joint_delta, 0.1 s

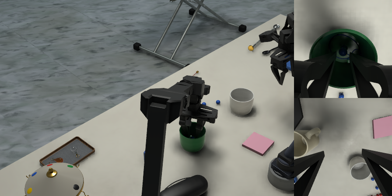R joints 61 -12 114 2 79 58, 193 -217 171, -4 1 -100, -4 100 1, 66. L joints 57 21 96 1 64 -5, 292 108 46, -2 0 -100, 88 48 -2, 23. Camera -512 868 1047, 64 -47 -61, -62 -79 -5

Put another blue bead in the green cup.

L500500500499501501507
